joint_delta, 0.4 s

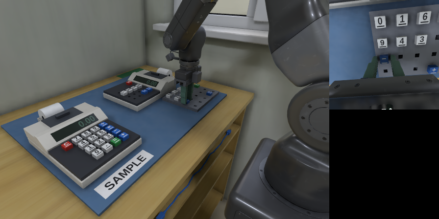R joints 14 40 101 0 39 -16, 460 -165 39, 0 0 -100, 4 -100 0, 30. Torso joints 414. Base. Camera 113 409 377, 54 -68 -50, -78 -62 1

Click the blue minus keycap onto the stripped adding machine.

R500501500500500500470 B500500500
